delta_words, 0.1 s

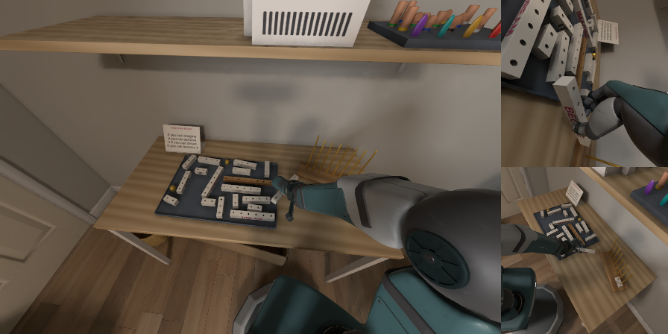R 151 607 414, 40 82 40, -72 1 70, 20, tips 15 28 124, 24 63 125, 6 63 126. Base. Head 35 49. Camera 1437, 0 75 66, 100 0 0

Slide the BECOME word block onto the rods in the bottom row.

R right 48 down 7 near 8 cw 6 close 15t500510498i499495499m500494498 B500500500
